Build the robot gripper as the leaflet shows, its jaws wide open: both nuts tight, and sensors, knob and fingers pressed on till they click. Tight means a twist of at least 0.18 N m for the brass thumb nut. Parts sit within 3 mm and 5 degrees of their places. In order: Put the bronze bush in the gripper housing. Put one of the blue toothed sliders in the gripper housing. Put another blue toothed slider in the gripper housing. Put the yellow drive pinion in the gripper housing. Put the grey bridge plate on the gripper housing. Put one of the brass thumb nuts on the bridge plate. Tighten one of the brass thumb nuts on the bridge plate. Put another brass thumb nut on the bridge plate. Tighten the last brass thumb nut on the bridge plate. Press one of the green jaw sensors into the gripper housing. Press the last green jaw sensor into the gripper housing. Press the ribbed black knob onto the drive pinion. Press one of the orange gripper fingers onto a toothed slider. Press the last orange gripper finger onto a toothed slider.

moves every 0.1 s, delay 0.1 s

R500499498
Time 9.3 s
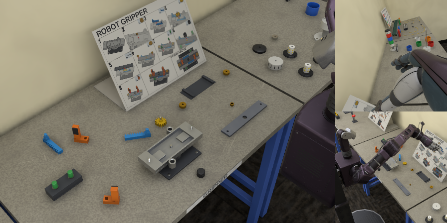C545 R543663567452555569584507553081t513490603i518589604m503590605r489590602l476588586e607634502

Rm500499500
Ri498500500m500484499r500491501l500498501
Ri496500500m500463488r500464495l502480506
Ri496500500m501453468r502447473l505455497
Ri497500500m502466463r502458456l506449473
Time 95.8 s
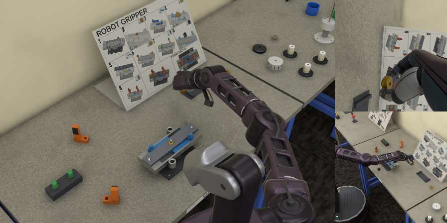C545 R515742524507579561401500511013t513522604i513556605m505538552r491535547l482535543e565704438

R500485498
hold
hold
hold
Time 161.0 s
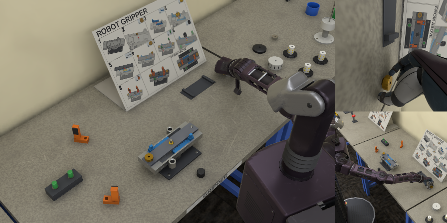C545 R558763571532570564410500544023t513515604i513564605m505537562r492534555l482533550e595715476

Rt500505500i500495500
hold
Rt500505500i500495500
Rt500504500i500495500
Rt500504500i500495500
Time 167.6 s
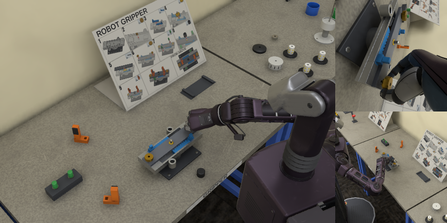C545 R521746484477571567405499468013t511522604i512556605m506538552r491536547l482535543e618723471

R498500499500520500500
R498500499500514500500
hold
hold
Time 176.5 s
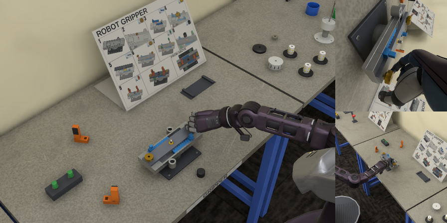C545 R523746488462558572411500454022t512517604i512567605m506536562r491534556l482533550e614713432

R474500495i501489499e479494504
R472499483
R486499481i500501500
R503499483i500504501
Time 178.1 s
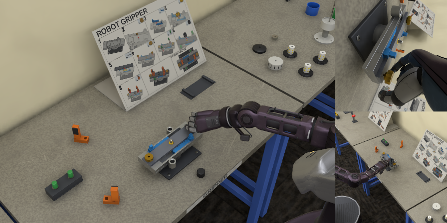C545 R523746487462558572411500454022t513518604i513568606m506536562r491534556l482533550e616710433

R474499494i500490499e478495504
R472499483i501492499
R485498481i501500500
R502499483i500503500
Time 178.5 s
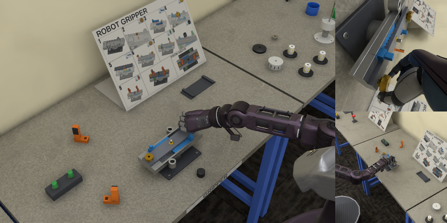C545 R516747486463558573411500454020t512514604i513558604m506536562r491534556l482533550e609709434

R509500482i500504501
R508499480t504508500
R505498479t504510500
R511498488t504512500
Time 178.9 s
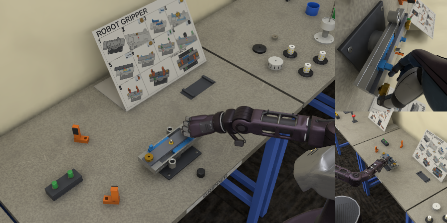C545 R519747481463557573411500454027t511510605i513562605m506536562r491534556l482533550e614709433

R524500503t503512499
R528501515t501505499
R513500516t499498500
R497500514t498496500
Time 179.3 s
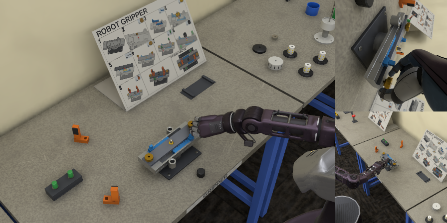C545 R527747482462558573411500454017t514521604i513565606m506536562r491534556l482533550e621708432

R489499515
R490499518t499498500i499495499
R494500520i499492499
R488500511i500490499
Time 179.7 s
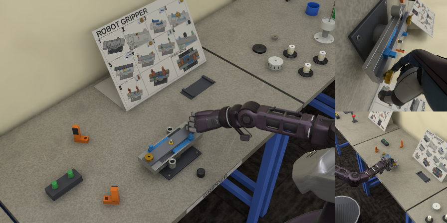C545 R523747488462558572411500454022t513517604i512567605m506536562r491534556l482533550e615709433

R474499495i501490499e478494504
R472499483i501492499e481490505
R486499481i500500501e498490502
R502499483i500503501
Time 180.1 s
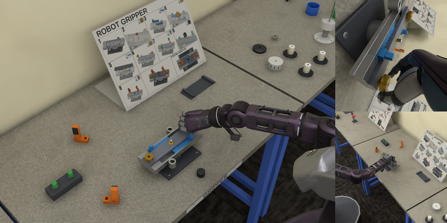C545 R516747486463558573411500454020t512514605i513558604m506536562r491534556l482533550e609707434

R508499482
R507498480t503508500i500502500
R505499479t504510500
R511499487t504512499
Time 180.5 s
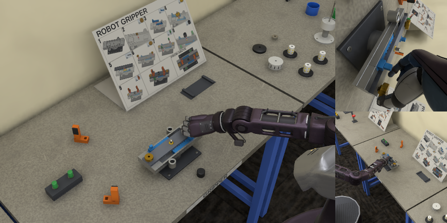C545 R519746481463557573411500454027t511509605i513561605m506536562r491534556l482533550e614706434

R525500502t503513499
R528500515t501505499
R514500517t499498500
R496500514t498496500
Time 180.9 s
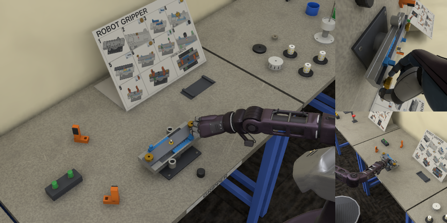C545 R527747482462558573411500454017t514521604i513564606m506536562r491534556l482533550e620704433

R489499515
R490500519t499498500i499495499
R494500520i499492499
R488500511i499490499
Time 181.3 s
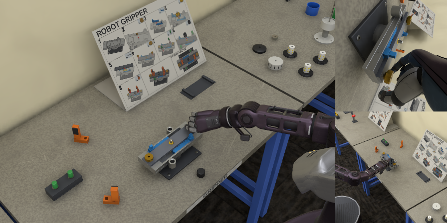C545 R523747488462558572411500454022t512517604i512567605m506536562r491534556l482533550e615707434

R474499495i500490499e477494504
R472499483i501492499e481487505
R485499481i501500500e496486503
R502499483i500503501
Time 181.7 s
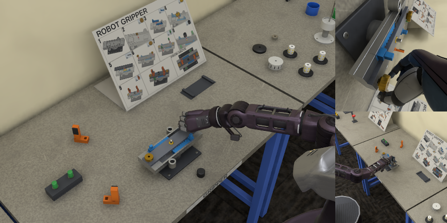C545 R516747486463557573411500454022t511512604i513558604m506536562r491534556l482533550e609704435

R509499482t502505500
R508499480t505507500
R505499479t505510500i500501500
R511499488t504512499
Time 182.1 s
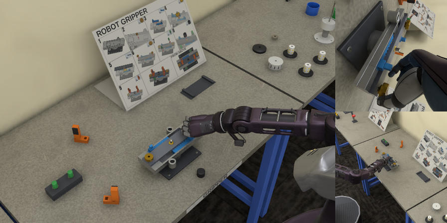C545 R519747481463557573411500454027t511510605i512561605m506536562r491534556l482533550e613702435

R525500503t503512499
R527500515t500504499
R513500516t499498500
R496500513t498496501
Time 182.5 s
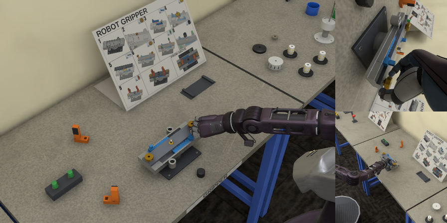C545 R527747482462558573411500454018t514520604i513565605m506536562r491534556l482533550e620700434

R490499515
R490500518i499495500
R494500520i500492500
R497500515i500489499
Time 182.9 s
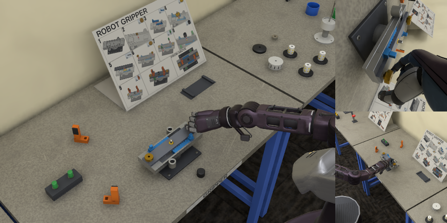C545 R523746487462558572411500454023t513517605i512568606m506536562r491534556l482533550e616703434

R499500508i501490499
R500500502i501490499
hold
Ri501492499
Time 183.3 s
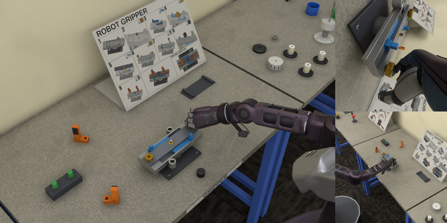C545 R523746490463558573411500454020t513517605i512563605m506536562r491534556l482533550e613706434

hold
hold
Ri502493499
R492500494
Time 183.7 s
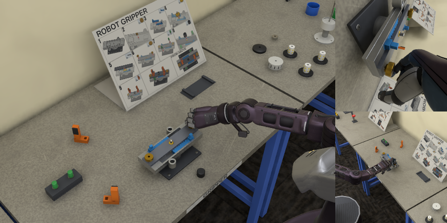C545 R523746491463558573411500454019t513517605i512562605m506536562r491534556l482533550e613706434

R476500486e484488503
R473500480e481483505
R486499481i500502501e494484503
R502500483500499500500i499505501e508489501
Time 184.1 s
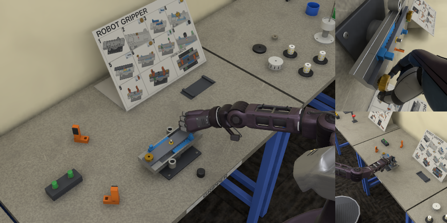C545 R516747486463557573411500455019t511514605i514555604m506536562r491534556l482533550e608702435

R509500482i499505501e516495499
R508500480t505507499e516502498
R505499479t507510499i500502500e515509497
R509499486t506512499e516505497
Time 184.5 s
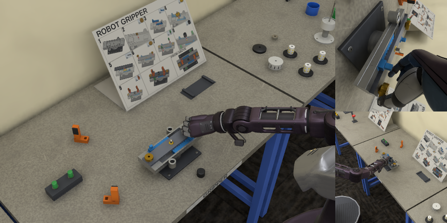C545 R519747481462557573411500454027t510509605i513561605m506536562r491534556l482533550e613700435

R520500500t504512498e518489498
R528500513t501504499e517484499
R517499516t498498500e508495499
R502500514e498509499
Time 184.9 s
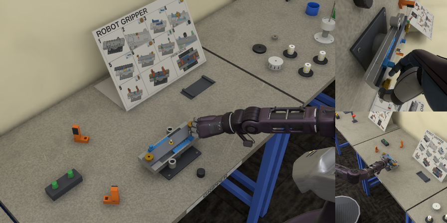C545 R526747482462557573411500454016t515521603i513563605m506536562r491534556l482533550e618698435

R491499514t498497501i500498500e489515500
R489500517i499495500e485515501
R492501520i499493500e486515500
R492501516i499490499e486512500
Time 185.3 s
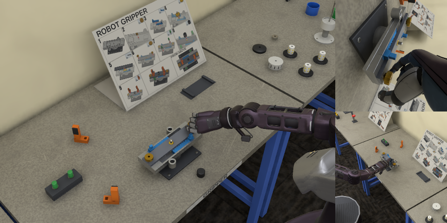C545 R523747487462558572412500453022t513517604i512568606m506536562r491534556l482533550e615703434

R480500501i500490499
R470499487i501490499
R478499481i501497500
R496499483i500502500e502483502
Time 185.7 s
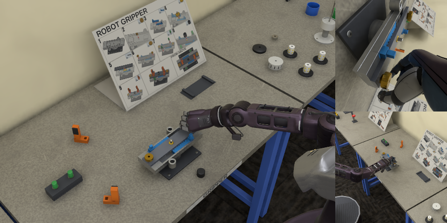C545 R516747486462557573411500454021t512513605i513557605m506536562r491534556l482533550e608701436

R508500482i500504501e511489501
R509499480t503507499i500503500
R506499479t504509499
R505499482t504512499
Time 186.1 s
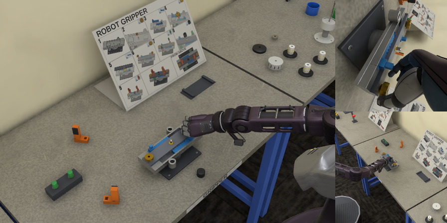C545 R519747480462557573411500454026t511510605i513561605m506536562r491534556l482533550e613699435

R512499493t503513499
R520500505t502509499
R526500512t499500500
R515499514t499496500e503485501
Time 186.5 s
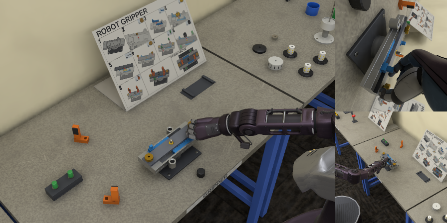C545 R525747481462557572411500453016t514522604i512564605m506536562r491534556l482533550e618696435

R502500513t498495501
R490499513
R489500517
R492500520i499494500
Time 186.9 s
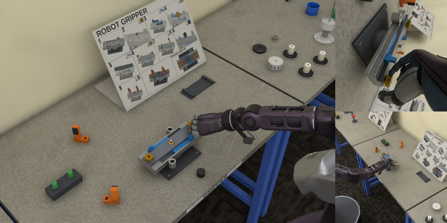C545 R525747484462558572412500453022t513517605i513567605m506536562r491534556l482533550e617698435

R493501518i499491500
R483500504i500490500
R471500489i501490500
R476499482i501496500e479474505
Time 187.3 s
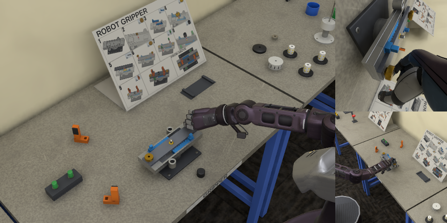C545 R520747489462558572411500454019t512517605i512560606m506536562r491534556l482533550e612703435

R492499482i500502500e493467503
R505499482
R508500480t503506500i500503500
R507499479t505510499
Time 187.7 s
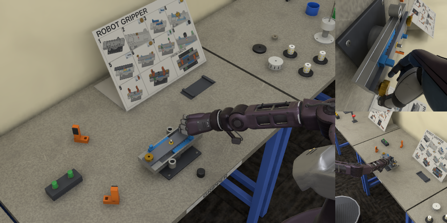C545 R518747483462557573411500454027t509509605i513560606m506536562r491534556l482533550e607693436

R506499481t505512499
R514499492t505514499
R526500506t503511499
R525501516t500502500e542544497
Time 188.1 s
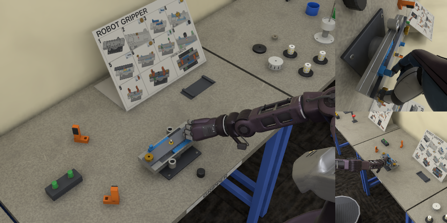C545 R522747479462557573411500453017t514520604i513562606m506536562r491534556l482533550e607682436

R512500518t498497500e523541497
R496500514t498495501e502532498
R489499515i500495499e491524500
R490500519t499498500i499493499e489521499
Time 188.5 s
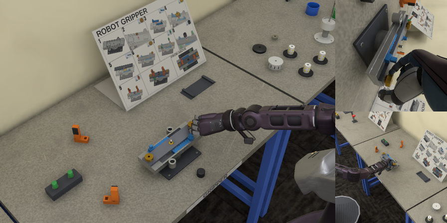C545 R525747485462558572412500453022t513517605i513568606m506536562r491534556l482533550e616698435

R493501520i499490499e488518499
R486500508i500489499e484507501
R472500491i501489499
R473499482
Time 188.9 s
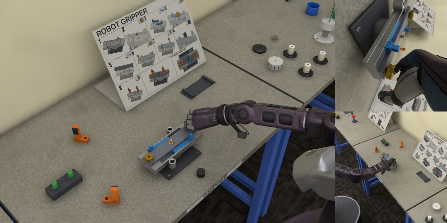C545 R519747488462558572411500454018t513517604i512559605m506536562r491534556l482533550e609701435

R488498481i500501500
R504499483i500504501
R508499481t502506500i500504501
R507499479t503509500
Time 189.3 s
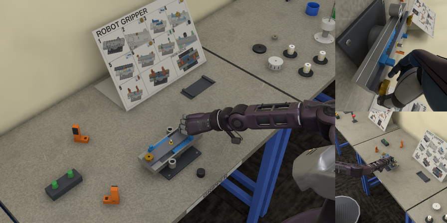C545 R517748484462557573411500454026t510509605i513560605m506536562r491534556l482533550e608694436

R504498480t504512499i500501500
R511499490t503514499e507488499
R522500503t502513499e534519499
R528501514t500505499
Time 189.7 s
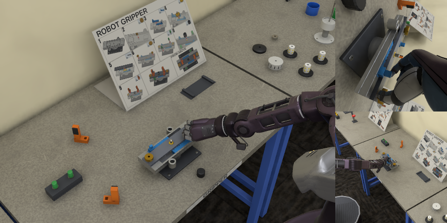C545 R521747478462557573411500454017t514519604i513561605m506536562r491534556l482533550e605681436

R516500517t499498500
R502501515t499495501
R490499514
R489500517501501500500t499498500i500494499
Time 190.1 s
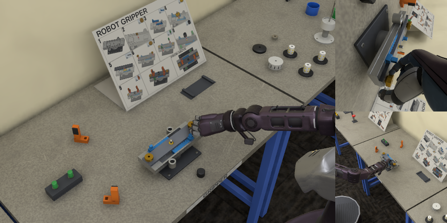C545 R526747483462558572412500453021t513518605i513567606m506536562r491534556l482533550e617697435

R492501520i500491500
R496501517i500489500
R499500509i500489499
Ri500489499
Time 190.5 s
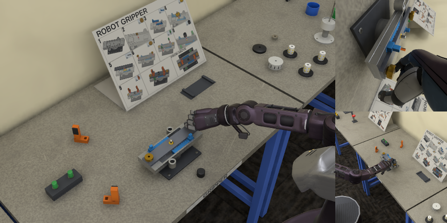C545 R523748490462558572411500454021t513517604i512566606m506536562r491534556l482533550e613703435

R501499501
Ri502490499
hold
Ri502490498
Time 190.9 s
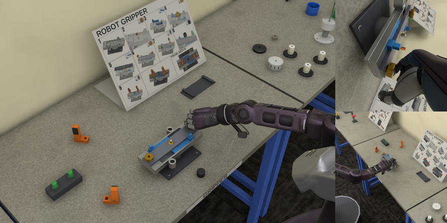C545 R522747490463558573411500454020t513517604i512563605m506536562r491534556l482533550e612704435

R497500497
R482500489i501490499
R473500482i501492499e478478505
R480499480i501498500e486473504
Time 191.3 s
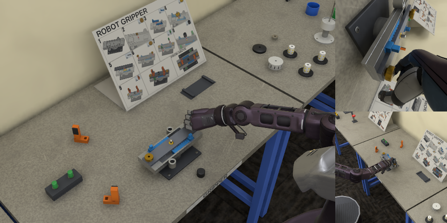C545 R519748489463558573411500454016t513517604i513555604m506536562r491534556l482533550e611703435

R496498482i500506501
R506499481i499507501
R507498479t503507500i499506501
R505498479t503510500
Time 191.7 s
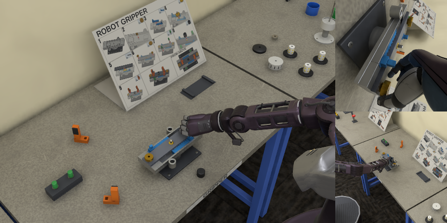C545 R518748483462557573411500454026t510509605i513560605m506536562r491534556l482533550e607691436

R507498484t504513499
R516499496t503514499e521505500
R526500508t502510499
R524501515t499500500
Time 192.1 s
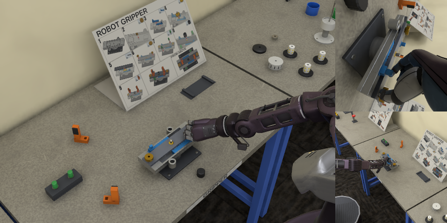C545 R523747479462557573411500454016t514522604i512564605m506536562r491534556l482533550e611685436

R510500516t498496500
R497501515i501496500
R490499515t499497500
R490500519i500493499
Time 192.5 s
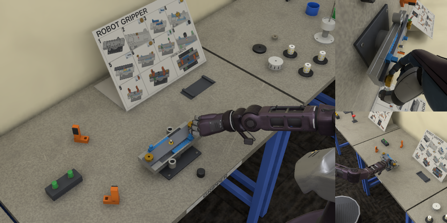C545 R525747484462558572412500453021t513518604i513567606m506536562r491534556l482533550e617697435

R493501521i500491499
R494501508i500488499
R492499487i500488499
R494497479i501489499
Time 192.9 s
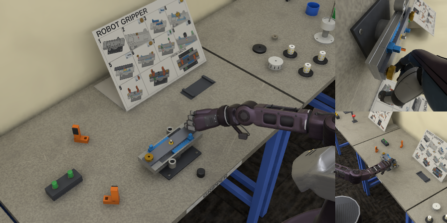C545 R522748488463558573411500454019t512517604i512562605m506536562r491534556l482533550e613701435

R496498484
hold
Ri500497499
Ri500499500
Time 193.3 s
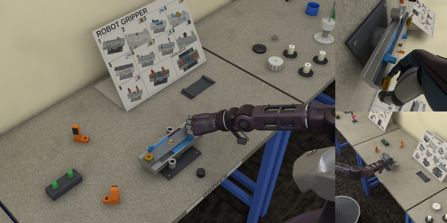C545 R521747484463557573411500454017t512517604i513557605m506536562r491534556l482533550e612696436

Rt500504500i500500501
Rt500505500i500502500
Ri500502500
Rt500504500
Rt501507499i501492499
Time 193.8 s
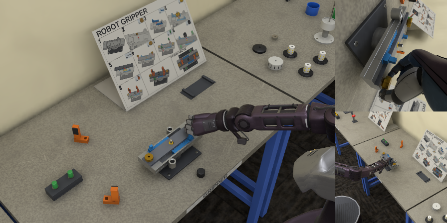C545 R521747484463557573411500454014t512521604i513559605m506536562r491534556l482533550e612696436

Rt502522493i503477493m500500498r500500498l500500498
Rt504534484i505467484m500500497l501500498
Rt505536482i506467482r500500497
Rt505537481i506466482m500500497l501500498
Rr500500498
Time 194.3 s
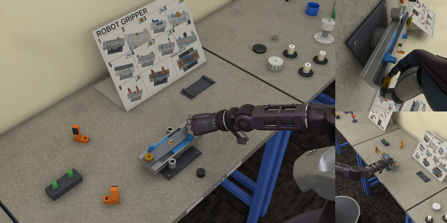C545 R521747484462557573411500454010t513524604i513555605m506537559r492534553l482533548e612696436

Rm500500497r500500498l500500498
Rr500500498l500500498e505514498
Re506522497
Rm500500497r500500498l500501498e506526496
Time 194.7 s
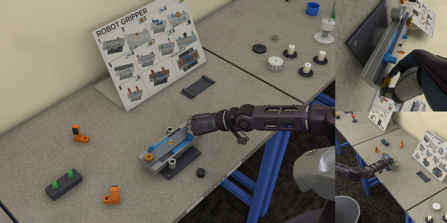C545 R521747484462557573411500454010t513524604i513555605m506537556r492534551l482533546e613697435

Re505524495
Re504526494
R499500498500502500500m500501499r500501498l500501499e503522494
R498500497500509499500e500518495
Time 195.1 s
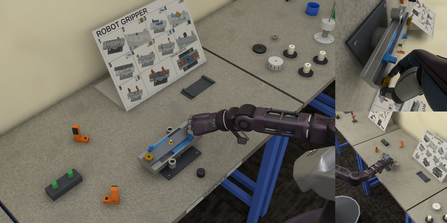C545 R521747484463558573411500454010t513524604i513555605m506537554r492534549l482534544e615707434

R496500496500516500500
R496499497500520500500
R496499497501521501500
R496499498501521500500m500500499r500501499l500500499
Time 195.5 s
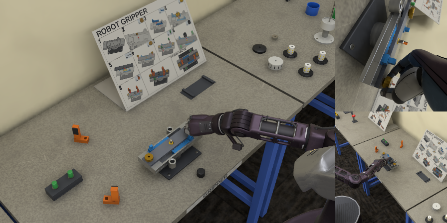C545 R521747484481558579403501476011t511523604i513555605m506538553r492535548l482535543e613717431

R497499498501520500500
R498498498500513500500
hold
hold
